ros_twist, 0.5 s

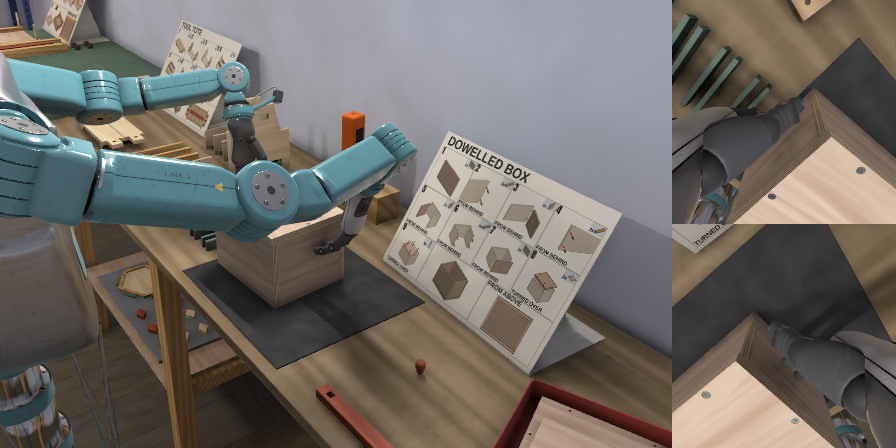R 560 -105 164, -22 91 -35, -12 -38 -92, 6, tips 65 91 85, 29 109 120, 5 115 128. L 549 93 164, -12 -93 -35, 16 -37 92, 25, tips 68 -88 87, 32 -126 112, 5 -129 121. Base. Camera -70 -1002 739, 52 70 -48, 81 -59 1

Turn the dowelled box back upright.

right_twist: {linear: {x: 0.000, y: 0.000, z: 0.000}, angular: {x: 0.00, y: 0.00, z: 0.00}}
right_gripper: {position: 0.023}
right_thumb: {thumb_x: 0.004, thumb_y: -0.003, thumb_z: 0.001}
right_index: {index_x: 0.002, index_y: 0.016, index_z: -0.007}
right_middle: {middle_x: 0.000, middle_y: 0.018, middle_z: -0.008}
left_twist: {linear: {x: 0.000, y: 0.000, z: 0.000}, angular: {x: 0.00, y: 0.00, z: 0.00}}
left_gripper: {position: 0.023}
left_thumb: {thumb_x: 0.004, thumb_y: 0.002, thumb_z: 0.002}
left_index: {index_x: -0.001, index_y: 0.011, index_z: 0.006}
left_middle: {middle_x: 0.000, middle_y: -0.016, middle_z: -0.007}
cmd_vel: {linear: {x: 0.000, y: 0.000}, angular: {z: 0.000}}
